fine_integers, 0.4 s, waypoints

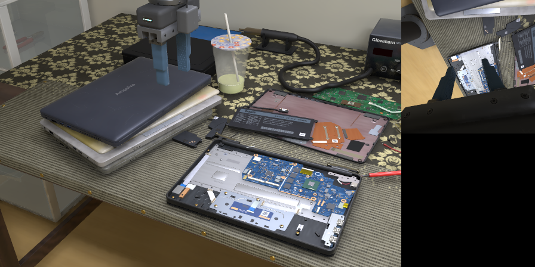R 152 563 202, 0 0 -100, 7 100 0, 52. Camera 554 -60 548, -42 73 -54, 88 47 -4
15182,56303,20224,-1042,-31388,51,5198

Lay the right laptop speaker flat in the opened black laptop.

11993,64851,6343,-2112,-31350,-54,5198
